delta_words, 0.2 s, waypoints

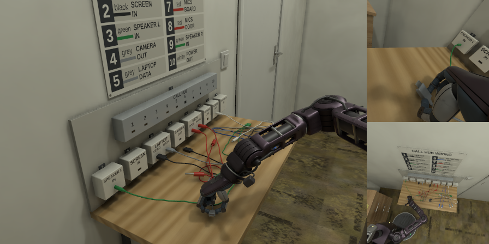R 55 549 611, -2 98 -17, -100 -1 8, 6, tips 15 26 91, 15 51 92, 6 38 53, -8 35 47, -18 35 43. Base. Camera 1422, -2 40 92, 100 5 0

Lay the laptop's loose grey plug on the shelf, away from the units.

R down 11 near 1 tipaway 0 close 6t502523484i505478484m500500500r500499501l500500500 B500500500
